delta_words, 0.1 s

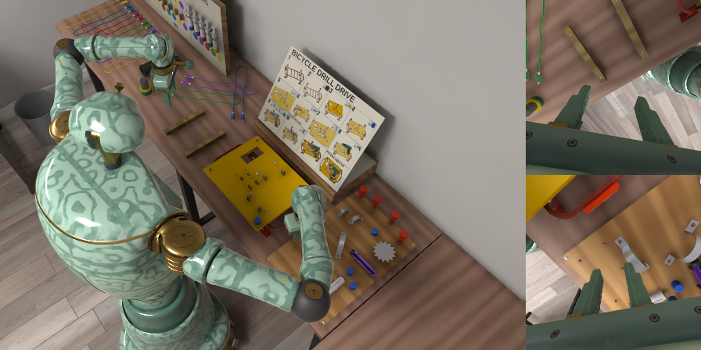R 117 1240 619, -1 100 0, 96 1 29, 30. L -317 1122 1088, 0 100 0, -11 0 -99, 60. Base. Camera 1349, 0 83 56, 100 0 0

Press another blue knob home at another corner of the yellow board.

R right 49 down 12 near 24 cw 3 L right 0 B500500500
